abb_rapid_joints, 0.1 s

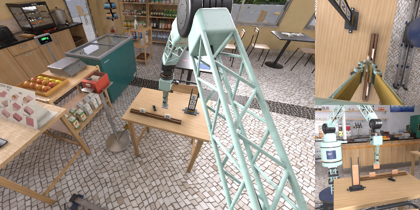R joints -27 54 83 0 43 -63, 839 412 168, 0 1 -100, -100 1 0, 5. Torso joints 205. Base. Camera 59 234 880, 70 22 -68, 30 -95 0
MoveAbsJ [-26.9,54.0,83.0,0.3,42.7,-62.9], vmax, fine, tool0;
g_MoveTo 5.4;
Set_torso [205.0];
Set_base [0.0,0.0,0.0];

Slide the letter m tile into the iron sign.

MoveAbsJ [-24.3,52.2,81.5,0.0,46.4,-65.3], vmax, fine, tool0;
g_MoveTo 0.0;
Set_base [0.0,-0.1,0.0];
